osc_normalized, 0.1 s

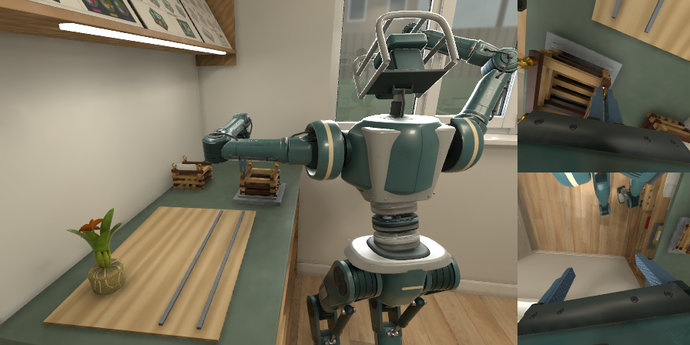R 302 -183 458, 0 0 -100, 0 100 0, 110. L 419 432 148, 0 0 -100, 14 99 0, 5. Base. Camera -757 493 550, 94 -10 -34, -12 -99 -2

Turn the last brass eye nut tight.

[0.000, 0.000, 0.000, 0.000, 0.000, 0.000, -1.00, 0.000, -0.001, 0.003, 0.000, 0.000, 0.000, 0.89, 0.000, 0.000, 0.000]
